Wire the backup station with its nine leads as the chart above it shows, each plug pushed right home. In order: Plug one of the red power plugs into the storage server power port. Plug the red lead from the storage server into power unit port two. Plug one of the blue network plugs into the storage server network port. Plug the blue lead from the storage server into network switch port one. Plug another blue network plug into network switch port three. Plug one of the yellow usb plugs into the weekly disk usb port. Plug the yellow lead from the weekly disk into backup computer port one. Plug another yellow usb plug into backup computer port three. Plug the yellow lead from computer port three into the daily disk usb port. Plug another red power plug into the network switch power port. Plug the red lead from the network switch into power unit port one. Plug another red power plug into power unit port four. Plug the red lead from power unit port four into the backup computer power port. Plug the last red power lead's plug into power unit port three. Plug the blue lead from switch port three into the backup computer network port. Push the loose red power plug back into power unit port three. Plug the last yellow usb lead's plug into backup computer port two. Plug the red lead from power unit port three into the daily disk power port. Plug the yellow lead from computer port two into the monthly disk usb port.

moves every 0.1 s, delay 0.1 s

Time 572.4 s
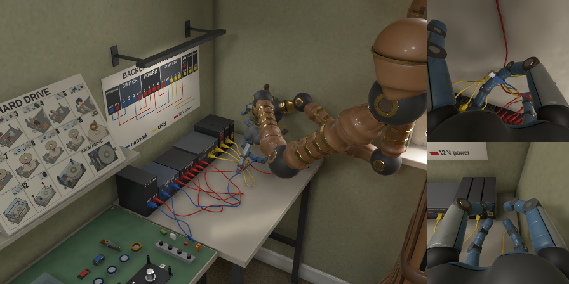C530 R537716688424545547564564543043t500469679i531500679m500531679r469500679e657711579 L541741627496600495583500444008t500513660i627500671m500485660r383498677e554682527

L497493480499456500500i492500504
L497494479499455498500
R501498497 L498494479500454497500i495500502
R500499491497500502500 L494495481501456495500e506510487
R498501483492499504500 L491496483503457492500e505511484
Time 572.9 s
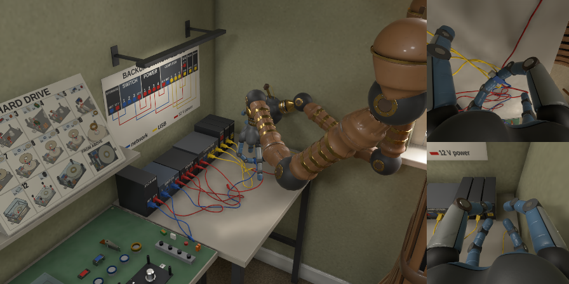C530 R537715687424545547564564543043t500469679i531500679m500531679r469500679e658711578 L539737617506600496597495525008t500513660i617500676m500485660r385499677e560689520

R496503472485498506500 L490498483507458489500
R494504461480497509500 L490499483510460488500
R493504451475496512500 L489499484514461488500
R493505445471495513500 L489500484518463489500
R492506442469495514500 L487500484521466490500
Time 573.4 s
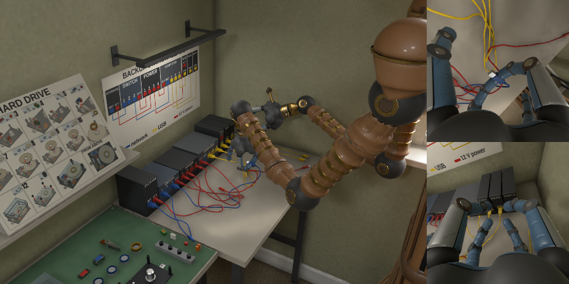C530 R534718667414544526549585517043t500469679i531500679m500531679r469500679e660711569 L534736610520594526547467582008t500513660i616500677m500485660r385500677e570701501

R492506442469495514500 L484498485525470492500
R492507442469494514500 L479496485530477493500
R492507443470494514500 L475495484534485494500
R493507450473495512500 L472493486534492496500
R494506457477496511500 L472492488533497498500
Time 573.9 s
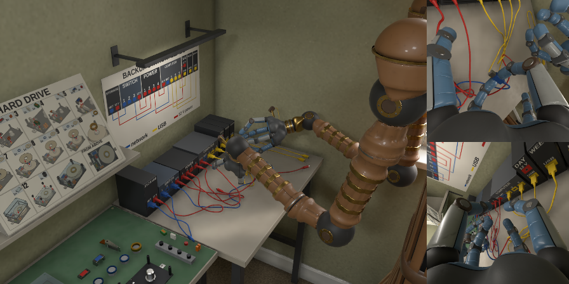C530 R529721634404527496526591468043t500469679i531500679m500531679r469500679e665711557 L522733603512563577503422563008t500513660i616500677m500485660r385500677e589710478

R494506460479497510500e502497482 L472491490532499499500
R494506460480497509500e501497482 L472490491531499500500
R495505462480497509500 L472489492530499500500
R497503470484497508500 L477490494525499500500
R498502480490498506500 L484491497517499500500
